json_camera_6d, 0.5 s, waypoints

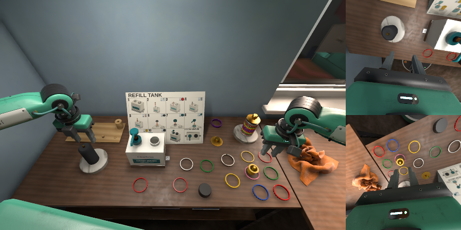R 361 141 572, 0 71 71, -98 -14 13, 26. L -346 97 603, 0 70 71, 100 3 -2, 51. Base. Camera 749, 0 -70 -71
{"right": {"position": [0.361, 0.141, 0.572], "rotation": [-0.191, 0.693, -0.695, -0.982, -0.136, 0.134], "gripper": 0.026}, "left": {"position": [-0.346, 0.097, 0.603], "rotation": [0.035, -0.710, 0.703, 0.999, 0.027, -0.023], "gripper": 0.051}, "base": [0.000, 0.000, 0.000]}

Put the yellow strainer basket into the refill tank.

{"right": {"position": [0.387, 0.199, 0.672], "rotation": [-0.192, 0.696, -0.692, -0.981, -0.137, 0.135], "gripper": 0.026}, "left": {"position": [-0.354, 0.100, 0.604], "rotation": [0.035, -0.708, 0.706, 0.999, 0.029, -0.020], "gripper": 0.051}, "base": [0.000, 0.000, 0.000]}
